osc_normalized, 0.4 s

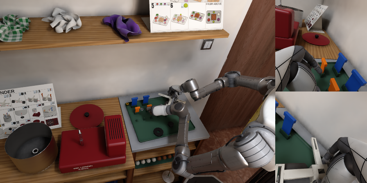R 629 -148 912, 1 4 -100, 96 -27 0, 18, tips 15 28 133, 17 77 135, 7 48 68, -11 46 60. L 671 37 919, 65 -37 -67, -49 -87 0, 31, tips 13 -18 134, 16 -83 135, 7 -47 80, -11 -44 71. Base. Camera 176 842 1915, 46 -58 -67, -74 -67 7

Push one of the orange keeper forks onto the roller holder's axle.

[0.000, 0.000, 0.000, 0.000, 0.000, 0.000, 0.93, 0.000, 0.000, 0.000, 0.000, 0.000, 0.000, 0.000, 0.000, 0.000, 0.000, 0.000, 0.000, 0.128, -0.074, -0.072, 0.000, 0.000, 0.000, 0.40, 0.000, 0.000, 0.000, 0.000, 0.000, 0.000, 0.000, 0.000, 0.000, 0.000, 0.000, 0.000, 0.000, 0.000, 0.000]
